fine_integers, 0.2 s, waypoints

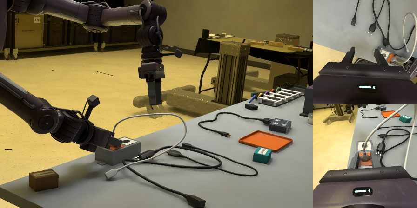R 526 123 860, 15 91 -39, 99 -16 1, 34. L 558 328 946, 26 -14 -96, 17 -97 18, 60. Camera 1183 -1035 1318, -40 88 -25, 90 43 9
52603,12330,85997,-16355,-14053,-10866,3394,55822,32814,94558,29430,2814,3701,5995

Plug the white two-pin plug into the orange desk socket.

52546,12291,85997,-16383,-13954,-10844,5194,55789,32837,94545,29428,2822,3704,5995
